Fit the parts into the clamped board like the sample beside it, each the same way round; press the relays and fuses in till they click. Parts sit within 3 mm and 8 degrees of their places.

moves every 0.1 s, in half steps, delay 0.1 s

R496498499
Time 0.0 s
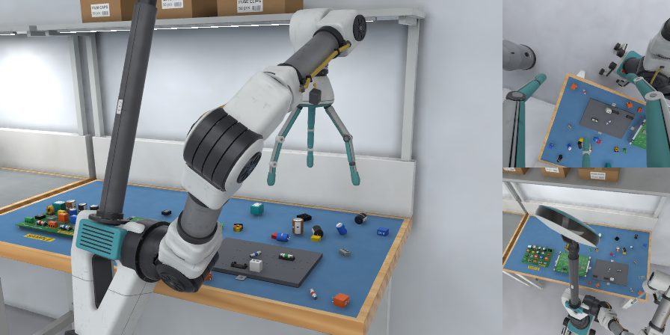C514 R532566500500600500417500556175t500404700i583548700m417548700e489537433

R496494499
R495486497e503492495
R493474495501500498500e503480492
R493462493e501466488
R492452494e500452490
R495444497e500442493
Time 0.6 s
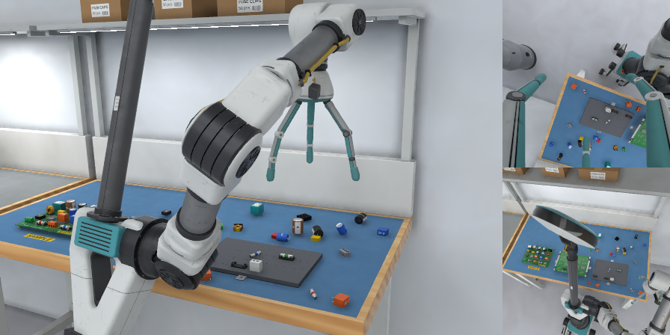C514 R531563499500600501417500556175t500404700i583548700m417548700e488534432

R494434498e499436497
R496432499501500498500e499436497
R496438499e501438496
R497442501e502440494
R497446501e505442493
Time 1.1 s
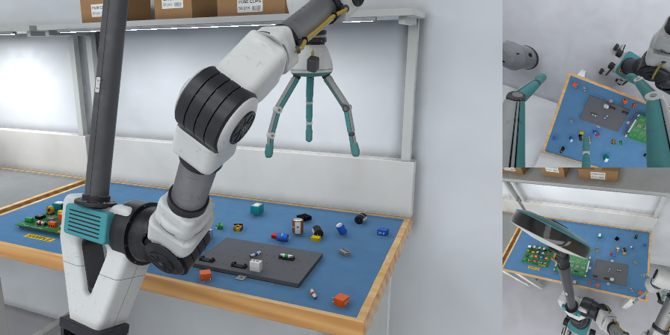C514 R531550498501600501417500556175t500404700i583548700m417548700e486520431

R497448501e505442493
R497446501e505442493
R497444501e503440495
R497442501e504440498
R497444501500500500500e504442498
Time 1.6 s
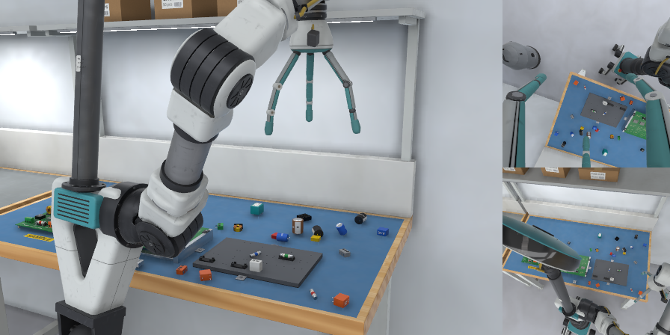C514 R531539498501600501417500556175t500404700i583548700m417548700e486507431

R497448501e505444496
R497446501e505444496
R497444501e505444496
R499444502e506444499
R499448502500500500500e507446497
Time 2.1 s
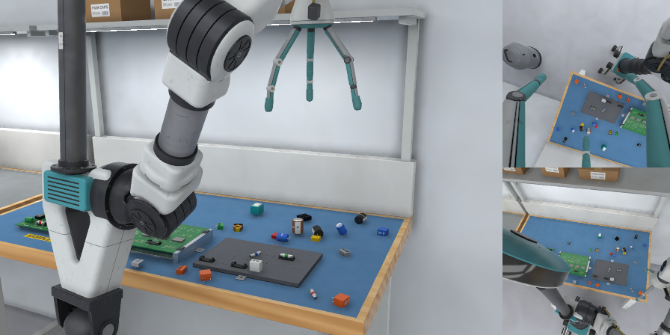C514 R531527498501600501417500556175t500404700i583548700m417548700e486494430

R498446503e506446499
R496448502e507446497
R496446502e505446496
R497446501e505446496
R499444502500500500500e506446499
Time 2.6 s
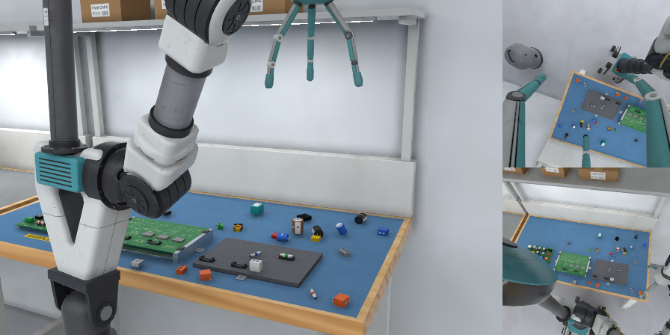C514 R531516499500600501417500556175t500404700i583548700m417548700e486482431

R499446502e506446499
R498450503e507448497
R497460501e507452493
R497470501500500500500e507466493
Re508482496
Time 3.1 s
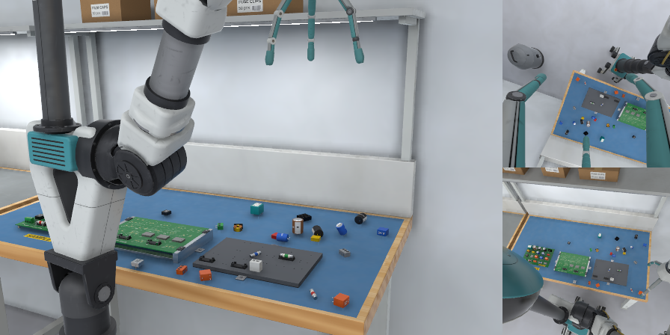C514 R532506500500600500417500556175t500404700i583548700m417548700e486470431

R497492501
hold
hold
hold
B500500502
B502501511
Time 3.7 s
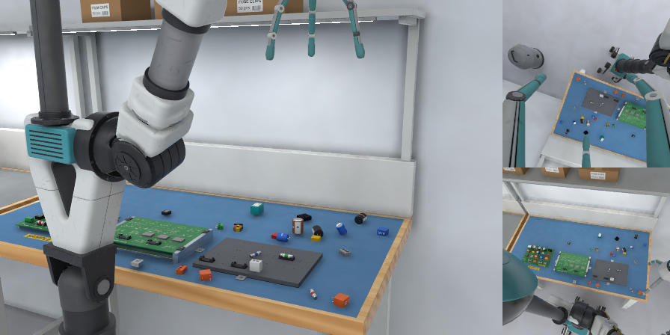C514 R532504500500600500417500556175t500404700i583548700m417548700e486467430

B504502525
B507504540
B508505552
B510506562
B511506569
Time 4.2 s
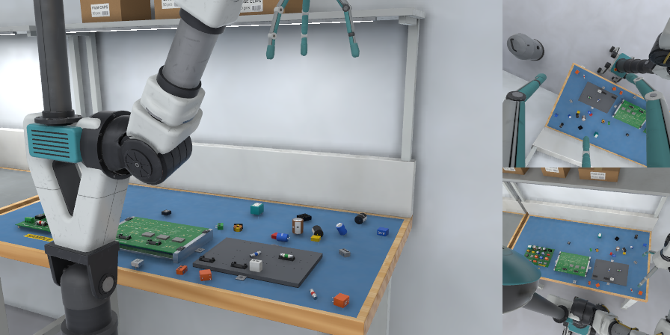C514 R531504516500600501411500546175t500404700i583548700m417548700e493467443

B512506572
B512506573
B511506570
B510506563
B509505553
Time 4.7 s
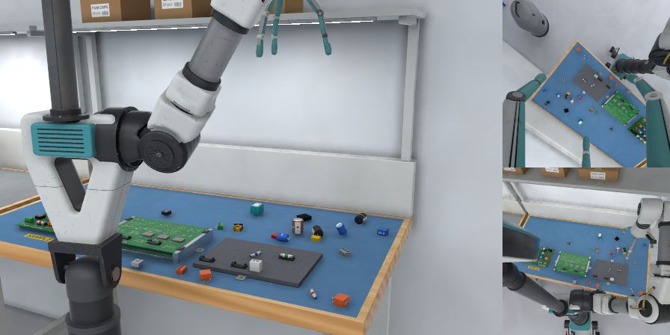C514 R521504556500600500402500521175t500404700i583548700m417548700e504467474

B507504541
B504503528
B502501513
hold
hold
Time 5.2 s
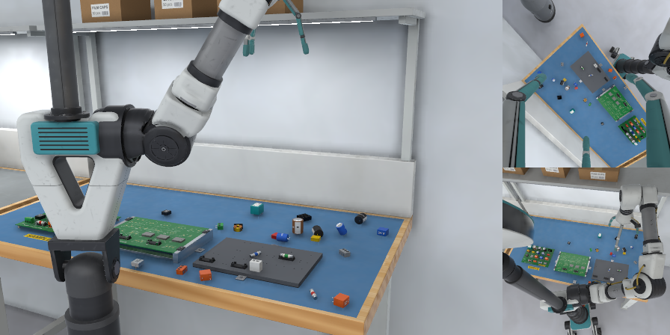C514 R512504575500600500400500508175t500404700i583548700m417548700e506467491

hold
hold
hold
hold
hold
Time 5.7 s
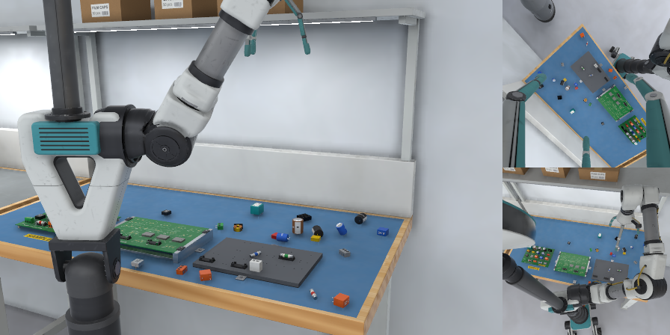C514 R513504574500600500400500508175t500404700i583548700m417548700e507467491

hold
R488504499t500501500i499499500m501499500e512508501
R479510502t500507500i494497500m506497500e520514502
R464520507t500512500i490494500m510494500e534522507
R454526510t500511500i490495500m510495500e545528512
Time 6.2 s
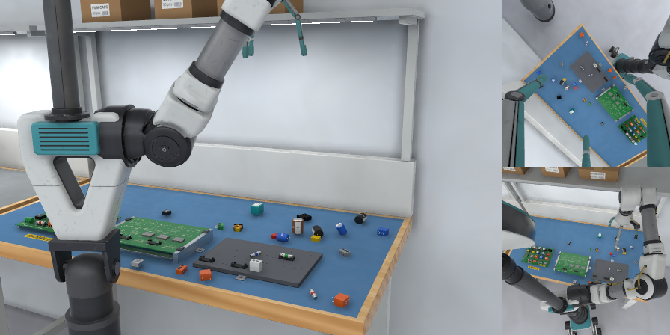C514 R511506574500600500400500508169t500409700i579545700m421545700e507468491

R461522507t500511500i491495500m509495500e539526510
Rt500511500i491495500m509495500e527518507
Rt500511500i491494500m509494500
Rt500511500i491494500m509494500
Rt500511500i491494500m509494500
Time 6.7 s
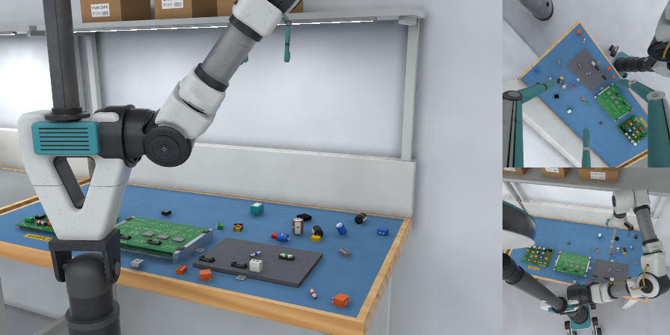C514 R505509576500600500400500508132t500428700i563536700m437536700e512471493

Rt500511500i490495500m510495500
Rt500511500i490495500m510495500
Rt500511500i490495500m510495500
R495496497t500511500i490494500m510494500
R493496495t500512500i490494500m510494500
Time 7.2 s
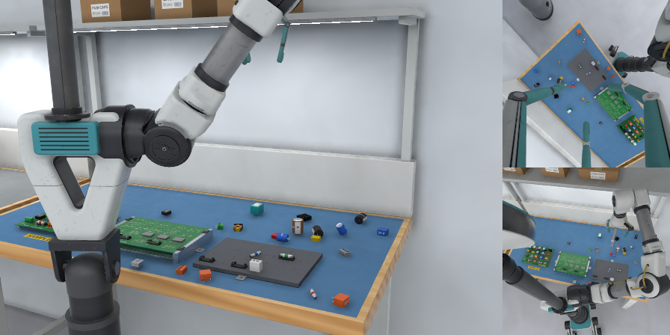C514 R505509576500600500400500508096t500447700i548528700m452528700e513471493

Rt500512500i490494500m510494500
R495496497t500512500i490494500m510494500
Rt500512500i490494500m510494500
Rt500512500i489494500m511494500
Rt500513500i489494500m511494500
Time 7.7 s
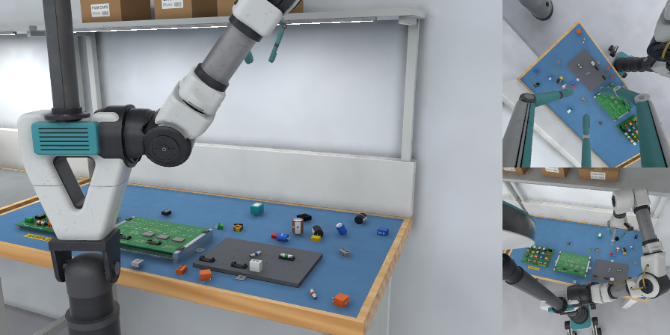C514 R505509576500600500400500508058t500467700i532518700m468518700e512471493

Rt500506500i489494500m511494500
Rt500506500i495497500m505497500
Rt500502500
Rt500509498i492495497m508495497
Rt500501500i498499500m502499500
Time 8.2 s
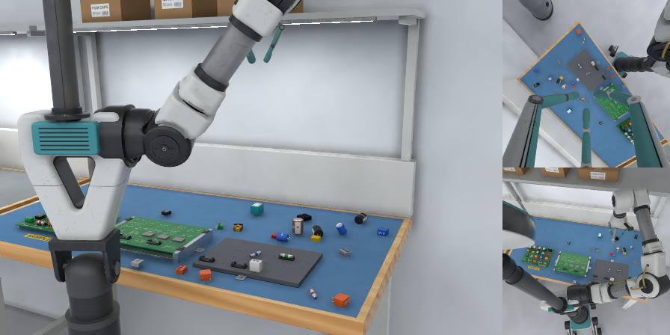C514 R505509576500600500400500508034t500478700i521512700m479512700e512471493

R499500497502498501500t500499500
R503502495502494504500
R509504494504488505500m499500500e520518489
R515508493505484506500e524522487
R517510493507480507500e529528483
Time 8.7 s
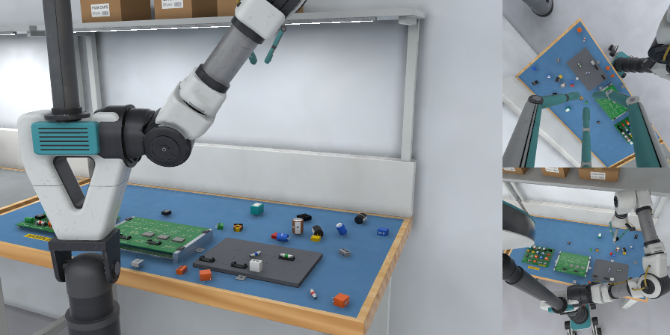C514 R506510575498600502400498504030t500479699i518511700m482511700e514472492

R520514492509474511500e537536482
R522518493511468512500e543544481
R525524493513464514500e546552479
R525528495515460513500e548558480
R526532498519456515500e553566480
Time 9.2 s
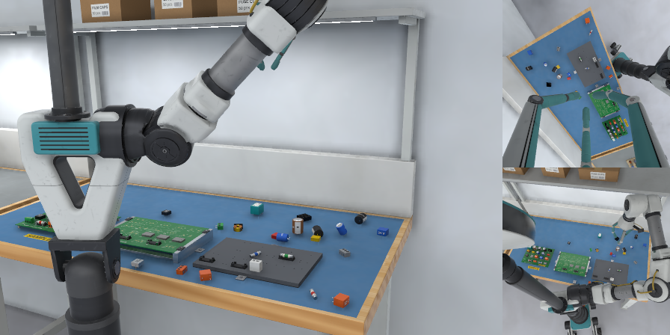C514 R511514575488599508402490482030t500479699i518511700m481510699e520479489

R524536500523450516500e556572483
R522540503525444517500e559580485
R519544508529440515500e560586491
R514548515531436514500e560592498
R508550520536432515500e560600505
